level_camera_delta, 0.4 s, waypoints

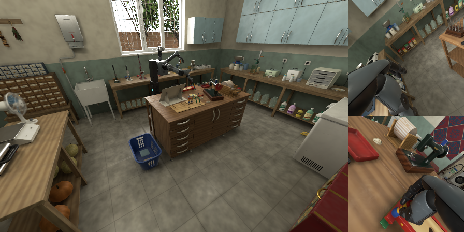R 311 786 2445, 1 100 -5, 71 -4 -70, 5, tips 17 34 123, 24 55 124, 6 57 124, -14 43 56. L 144 484 2976, 0 100 0, -87 0 -50, 96, tips 17 13 122, 29 -106 123, 6 -107 125, -18 -107 121. Base. Camera 895, -1 53 85, 100 2 0

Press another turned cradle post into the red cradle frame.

R501511498501500500495t503534483i499486494m500478487r500499500 L502501499500500500500 B500500500
